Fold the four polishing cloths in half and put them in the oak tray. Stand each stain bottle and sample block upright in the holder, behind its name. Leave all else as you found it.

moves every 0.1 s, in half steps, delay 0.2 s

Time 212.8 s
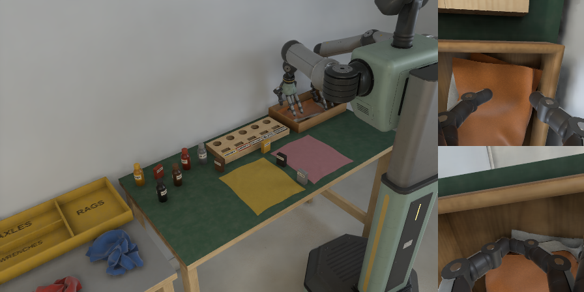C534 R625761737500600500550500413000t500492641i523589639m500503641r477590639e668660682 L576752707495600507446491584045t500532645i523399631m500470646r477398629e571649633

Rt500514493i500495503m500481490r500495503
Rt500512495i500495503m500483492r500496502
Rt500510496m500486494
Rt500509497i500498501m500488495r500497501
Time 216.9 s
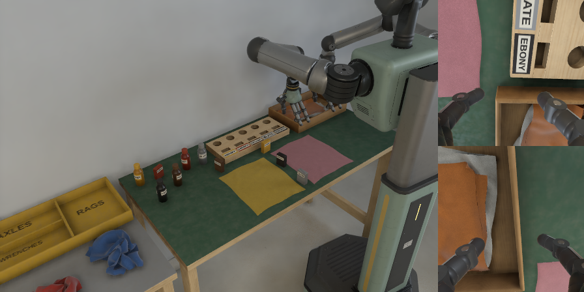C534 R619739689499600502557502418065t500458645i523602629m500540646r477601631e688639689 L575740660498600503444497583065t500542645i523399631m500460646r477398629e535636609

R491502399e460508491 L497502400e465498450
R490504398e455492488 L500504402497498497500
R495512398497500500500e451492484 L502510400
R497514400 L502514400
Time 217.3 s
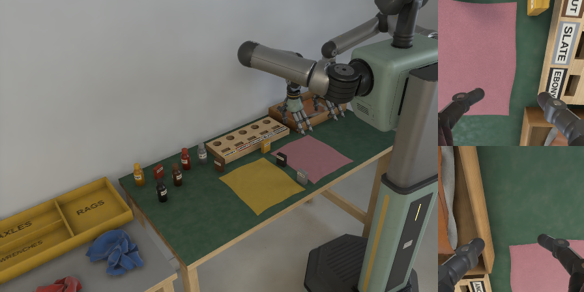C534 R616740667500600501558500418065t500458645i523602629m500540646r477601631e681639688 L574740639500600501443499582065t500542645i523399631m500460646r477398629e525635598

R498514401 L505516402
R498516401 L507518404
R500520405 L507520410
R499530414 L505530417e485526464
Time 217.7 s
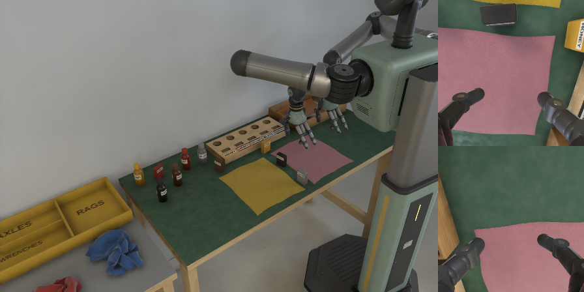C534 R615743646501600500558500418065t500458645i523602629m500540646r477601631e670640684 L574744617501600500442500582065t500542645i523399631m500460646r477398629e518638586

R501540438 L503542438
R502554467 L502556467e493552482
R503560489 L502560490e499562487
R504552499 L500552497
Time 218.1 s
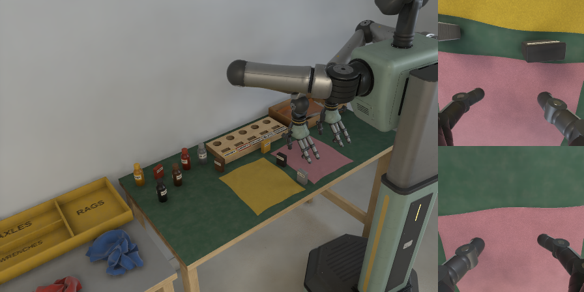C534 R614751630501600500558500418065t500458645i523602629m500540646r477601631e659647679 L574752602501600500442501582065t500542645i523399631m500460646r477398629e515644577

R504538499 L501536499
R503524497 L503522497
R503512497 L503512497
hold
